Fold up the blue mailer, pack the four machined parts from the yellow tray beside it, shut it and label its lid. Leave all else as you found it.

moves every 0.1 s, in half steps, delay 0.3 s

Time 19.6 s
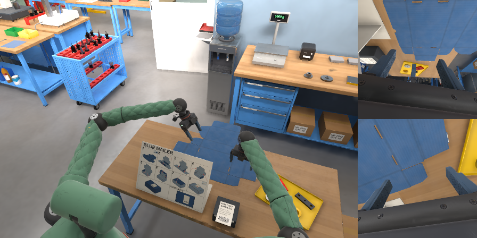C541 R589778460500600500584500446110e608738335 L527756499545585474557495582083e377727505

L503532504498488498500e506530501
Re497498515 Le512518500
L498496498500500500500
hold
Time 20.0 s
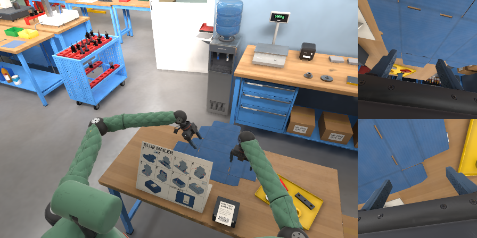C541 R589779460500600500584500446110e608739335 L530775501552582476542500591080e375736505

hold
hold
hold
hold
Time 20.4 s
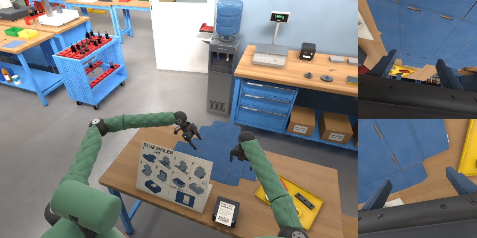C541 R589778460500600500584500446110e608738335 L530775501552582477541500591080e375738505

L496496501
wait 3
L495528505
L495564513500498500500
L494598520e504552499
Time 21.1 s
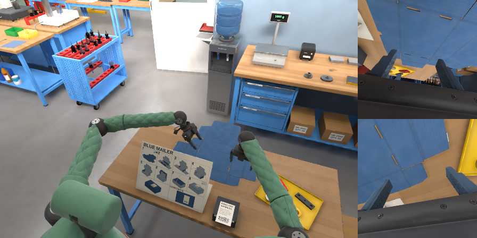C541 R589778460500600500584500446110e608738335 L530775501552582477541500591080e375738505

L494608520e510558498
L495596513500498500500e512552498
L497570505
L496542501
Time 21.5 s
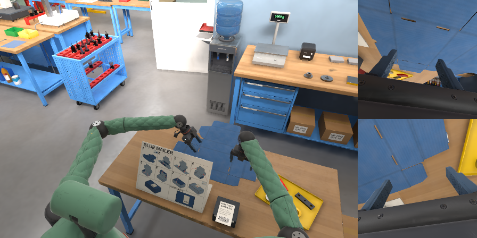C541 R589778460500600500584500446110e608738335 L530787504552582477540500592080e374743505

L496520499500500500503
L498508498
L498504498500500498516
L498502500
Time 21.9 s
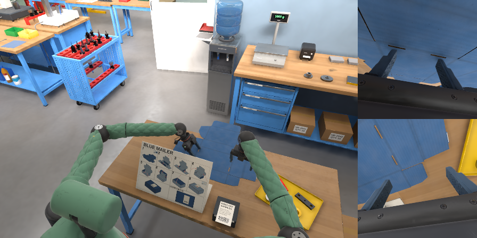C541 R589779460500600500584500446110e608738335 L529803506552582477540500592080e374751505

L496502501
L490502510500502502500
L478502523500506502500
L465502538500508500500
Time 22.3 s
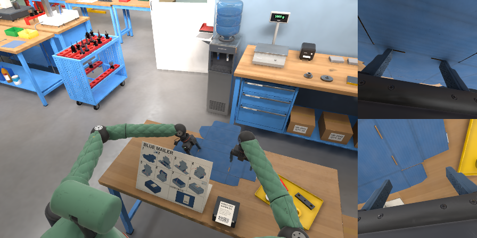C541 R589778460500600500584500446110e608738335 L529805505553582477540500592096e374752505

L457502548500510500500
L450502555500512500500e487514498
L448502556500514502500e487506498
L446502556500514502500
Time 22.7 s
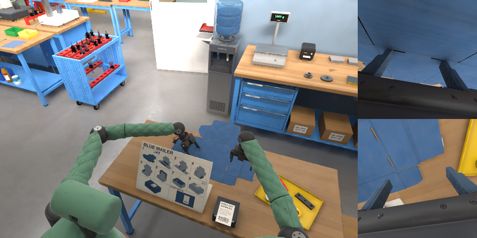C541 R589779460500600500584500446110e608738336 L526805510552582475543500590096e371753505

L444502556502514502500
L442502557500512502500
L444502554500512502500
L443502552500514500500
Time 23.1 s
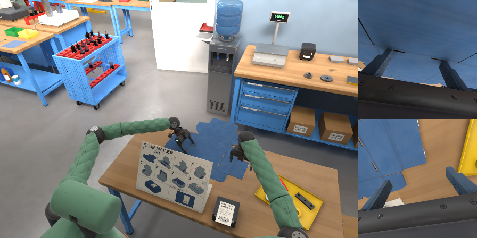C541 R589778460500600500584500446110e608738335 L516804521550581470552500586096e366754504

L445502552500514502500e500506498
L449502549502514502500e504502499
L454502542500514502500e510504500
L462502534500512502500
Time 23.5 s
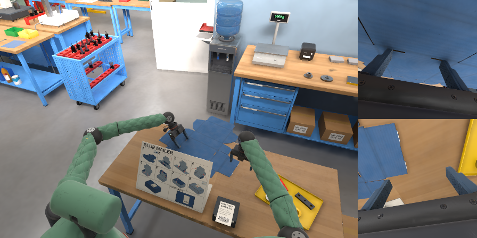C541 R589779460500600500584500446110e608738335 L505805532547581465560500580096e361756504

L474500522502508502500
L484492511
R495492495 L493476504
R479464476 L495438497502502500500
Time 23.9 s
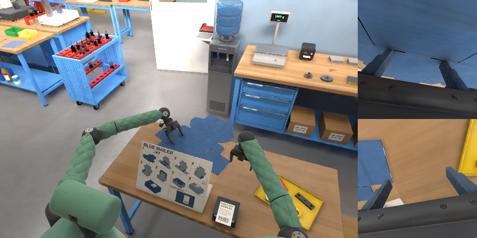C541 R589778460500600500584500446110e608738335 L496804542543581461567500574096e360755504

R460432455 L485406489504508501500e509466504
R447406439 L456396474513522502500e484452501
R441400432 L426412458519538502500
R439400433 L399442447525550503500
